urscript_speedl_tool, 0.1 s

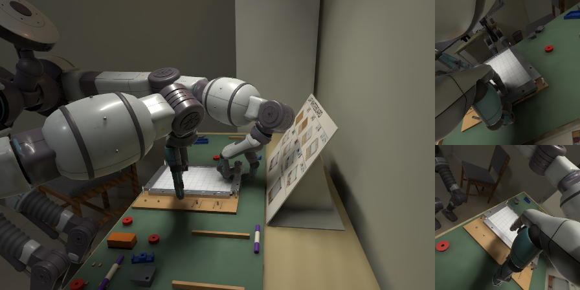R -117 361 721, 2 100 -1, -12 1 99, 85, tips 22 -14 152, 22 129 153, 8 54 93. L 46 433 847, 0 100 3, 99 1 -15, 10, tips 24 -36 133, 27 -77 135, 8 -56 79. Base. Camera 1242, -1 34 94, 100 4 0

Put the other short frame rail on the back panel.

speedl(in_tool([0.065, -0.157, 0.013, -0.01, -0.01, -0.82]), a=5) # right
rq_move(105) # right
set_thumb([-0.005, 0.036, 0.001]) # right
set_index([-0.005, -0.038, 0.006]) # right
set_middle([0.000, 0.000, 0.000]) # right
speedl(in_tool([0.000, 0.000, 0.000, 0.00, 0.00, 0.00]), a=5) # left
rq_move(237) # left
set_thumb([-0.005, 0.020, 0.005]) # left
set_index([0.000, -0.020, 0.005]) # left
set_middle([0.000, 0.000, 0.000]) # left
set_base([0.000, 0.000, 0.00])
